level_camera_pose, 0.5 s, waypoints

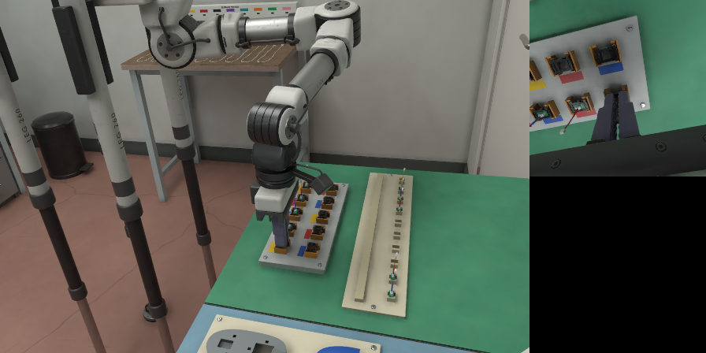R -11 508 659, 1 100 0, -29 0 -96, 5. Base. Camera 1346, -4 50 87, 100 8 0
R497627415501600500471500404005 B500500500

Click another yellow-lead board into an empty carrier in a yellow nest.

R497627415500600500471500404018 B499500500
